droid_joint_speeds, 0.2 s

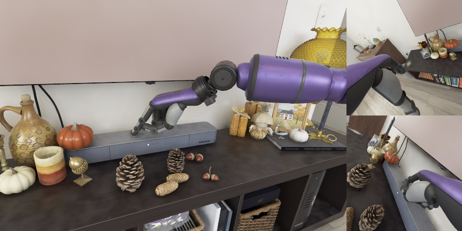R joints 13 48 -6 90 42 -42 8, 799 -685 67, 19 0 -98, 98 -1 19, 0, tips 58 137 165, 50 186 217, 9 71 112, -17 66 103, -38 66 95. L joints 88 17 -76 106 45 -98 80, 762 -4 405, 0 0 -100, -100 0 0, 168, tips 26 19 216, 37 -182 218, 7 -183 219, -22 -184 213, -49 -181 180. Torso joints 298. Camera 504 -58 424, 34 -87 -35, -92 -38 5

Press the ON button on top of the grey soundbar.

[0.00, 0.00, 0.00, 0.00, 0.00, 0.01, 0.00, 1.00, 0.000, 0.000, 0.000, -0.001, 0.006, -0.010, 0.000, 0.000, 0.000, 0.000, 0.000, 0.000, 0.000, 0.000, 0.000, 0.00, 0.00, 0.00, 0.01, 0.00, 0.00, 0.00, 0.00, 0.000, 0.000, 0.000, 0.000, 0.000, 0.000, 0.000, 0.000, 0.000, 0.000, 0.000, 0.000, 0.000, 0.000, 0.000, 0.000]
